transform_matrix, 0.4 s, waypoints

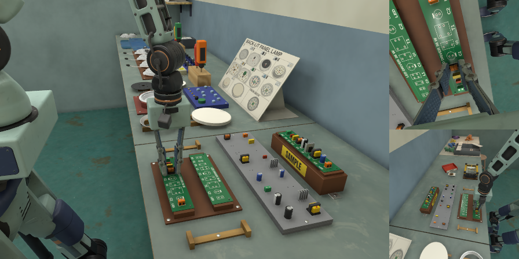R 375 44 44, 0 0 -100, -100 -4 0, 22. Base. Camera 305 -591 467, 18 88 -45, 98 -20 0
matrix: 0.043 -0.999 0.000 0.375 -0.999 -0.043 0.000 0.044 0.000 0.000 -1.000 0.044; gripper: 0.022
base: 0.000 0.000 0.000

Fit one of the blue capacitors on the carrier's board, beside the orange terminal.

matrix: 0.057 -0.998 0.007 0.375 -0.998 -0.057 0.000 0.044 0.000 -0.007 -1.000 0.048; gripper: 0.035
